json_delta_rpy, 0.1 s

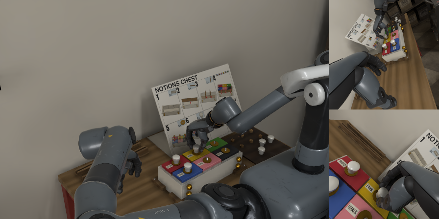R 562 -90 119, 0 1 -100, 97 25 1, 20, tips 15 26 123, 25 62 125, 6 63 125, -14 43 57. L 438 259 209, 1 0 -100, -52 85 0, 66, tips 17 -6 124, 27 -88 125, 6 -88 125, -13 -40 67. Base. Camera -333 623 936, 73 -47 -50, -54 -84 0

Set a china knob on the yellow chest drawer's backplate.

{"right": {"position": {"x": 0.1, "y": 0.8, "z": 0.0}, "rotation": {"roll": 0.0, "pitch": 0.3, "yaw": -10.5}, "grip": 0.05}, "left": {"position": {"x": -0.2, "y": 0.4, "z": 0.0}, "grip": 0.69}}
